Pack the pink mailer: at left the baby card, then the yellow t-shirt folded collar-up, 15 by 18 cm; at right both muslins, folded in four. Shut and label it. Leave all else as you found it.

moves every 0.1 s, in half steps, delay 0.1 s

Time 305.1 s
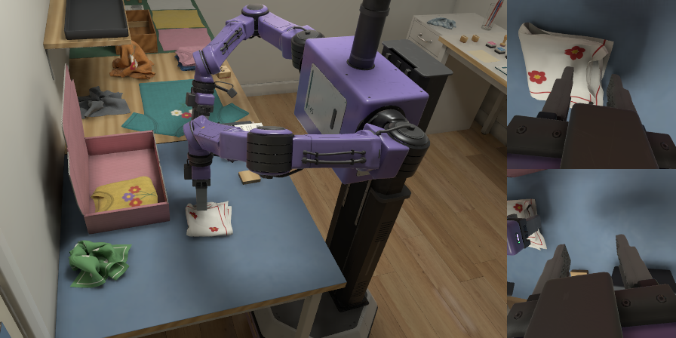C539 R472690517490594466466529590061e512634612 L479716468504597475487525596045e519626419

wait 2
L501472496503500504500e506484480
L500444490507500505500e513468463
L500426482510502508500e520458447
R501500496 L503428473510502510500e526456439
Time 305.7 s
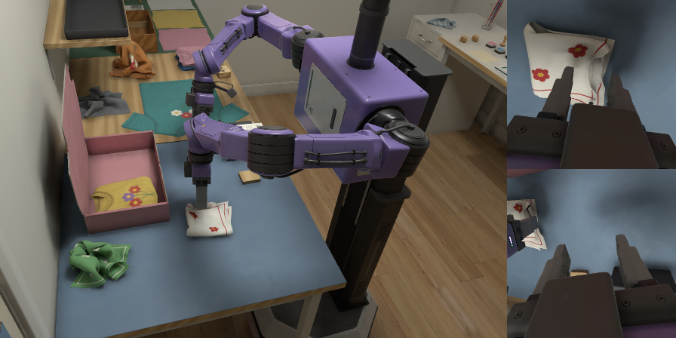C539 R471690517490594466466529589061e512634612 L479710467502598478487522597045e520621414

R502500491 L505436462513504512500e533464430
R503500485502500500500 L502442451513504512500
R504500479504500499500 L504448438513506514500
R507498472504502499500 L504452428513508514497
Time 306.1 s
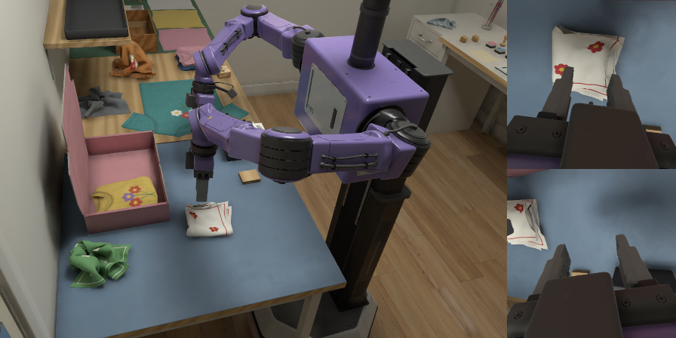C539 R472690515491594467466529590061e509634610 L480699460494599486488514598045e527615400

R507498466504502499500 L504454422513508516500e568494404
R508500462506502499503 L503456416515510515500
R508500458506500499500e457514460 L503462414515510515500
R509500453508500498500 L500466410513510516500
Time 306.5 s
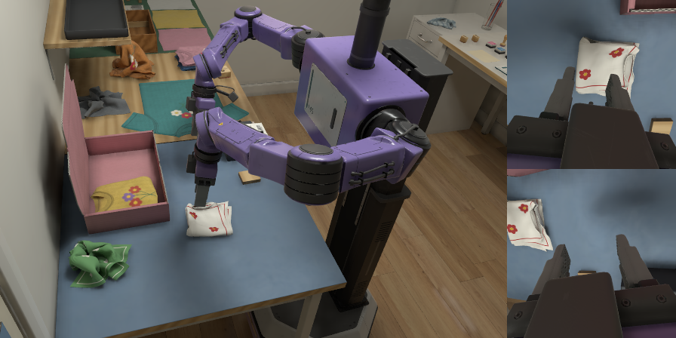C539 R473690509491595470467526591064e503635605 L480690446484599495493504600042e541614382

R510500451506500499500 L500468412513510516500
R510500449506502499500 L499470414513510514500
R510500449506502499500 L498476423513510512500e579526449
R512500447508502498503 L495480427510510510500e571526459
